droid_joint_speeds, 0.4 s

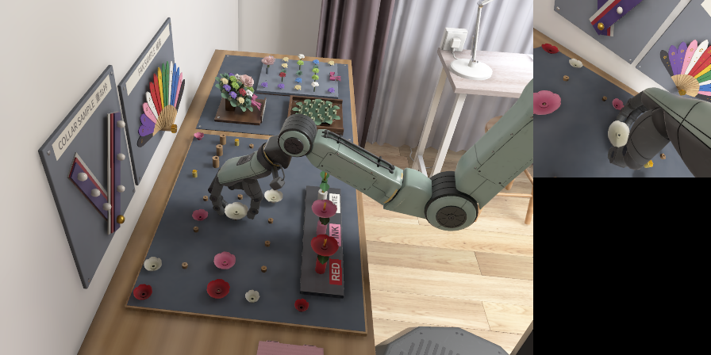R joints -16 16 97 -2 -75 3, 656 179 43, 2 1 -100, 97 23 2, 51, tips 19 20 148, 31 90 150, 8 90 150, -13 49 71. Torso joints 619. Base. Camera 205 868 809, 37 -68 -63, -86 -50 4

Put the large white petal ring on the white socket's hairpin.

[0.17, -0.17, 0.57, 0.11, -0.40, -0.16, 0.69, 0.000, 0.000, 0.000, 0.000, 0.000, 0.000, 0.000, 0.000, 0.000, 0.000, 0.002, -0.004, 0.000, 0.000, 0.000, 0.000]
